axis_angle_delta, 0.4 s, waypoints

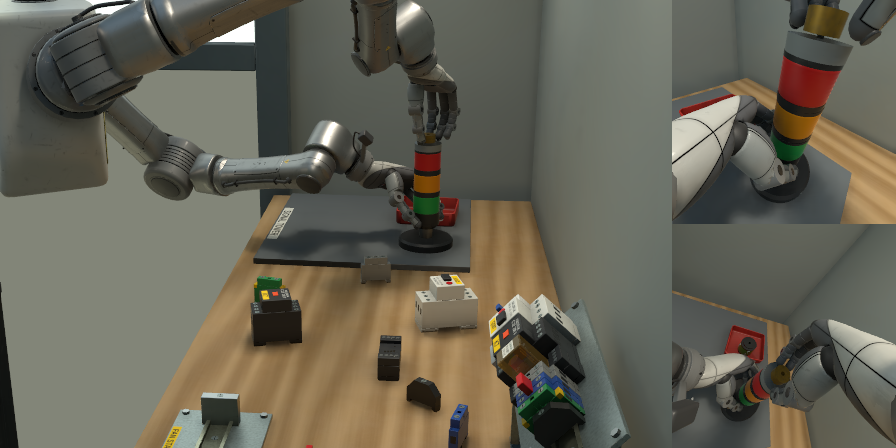R 725 -73 230, 0 -1 -100, 87 49 -1, 35, tips 14 25 134, 25 76 135, 6 77 136, -11 77 132. L 726 -72 65, 22 -66 -72, -94 -33 1, 40, tips 14 -24 133, 25 -79 135, 7 -81 136, -11 -73 132. Base. Camera -207 -1614 656, 41 85 -32, 90 -44 -1

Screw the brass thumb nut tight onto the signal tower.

right position: 0.4 0.1 0.1; rotation: 0.02 -0.01 1.00 27.8; thumb: 0.0 0.0 0.0; index: 0.0 0.0 0.0; middle: 0.0 0.0 0.0
left position: 0.0 0.1 -0.5; rotation: 0.89 -0.45 0.13 0.4; gripper: 2.5; thumb: 0.1 -3.8 -1.3; index: -0.3 2.6 -0.8; middle: 0.0 1.6 -0.5; ring: 0.0 0.0 0.0
base: 0.0 0.0 0.0
